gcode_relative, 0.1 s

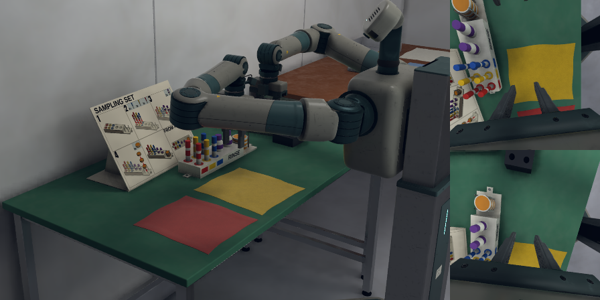R 492 -13 154, 1 0 -100, -100 -4 -1, 49. L 487 193 151, 1 -1 -100, -100 -3 -1, 49. Base. Camera -699 1780 899, 57 -74 -36, -79 -61 1

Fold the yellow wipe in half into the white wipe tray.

T1 G91 G1 X-14.1 Y16.7 Z-6.8 A0.0 B0.2 C-0.8 S49.3
T2 G91 G1 X-11.9 Y16.8 Z-6.5 A0.0 B-0.1 C-0.5 S49.4
